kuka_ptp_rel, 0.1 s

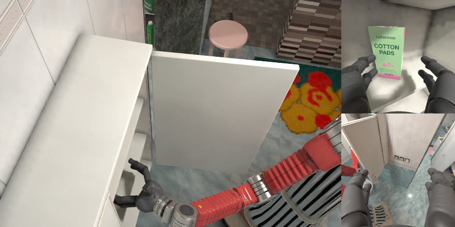R joints 80 44 -21 132 -80 85 -68, 346 -94 418, 42 77 -48, 90 -43 10, 126, tips 18 -74 147, 18 74 147, -18 74 147, -18 -74 147. L joints 11 20 81 97 -118 72 -146, 333 778 72, 92 35 -14, 36 -93 0, 99, tips 18 58 146, 18 -57 147, -18 -57 147, -18 57 147. Torso joints 747. Camera -82 886 1093, 44 -31 -84, -55 -84 2

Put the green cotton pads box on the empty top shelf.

R: PTP_REL {A1 0.26, A2 -0.09, A3 -0.05, A4 -0.18, A5 0.07, A6 0.10, A7 0.04}
L: PTP_REL {A1 0.35, A2 1.67, A3 -0.46, A4 -2.50, A5 0.52, A6 0.11, A7 -0.82}
L: GRIP(99.9)
SET_torso({t1 -1.3})
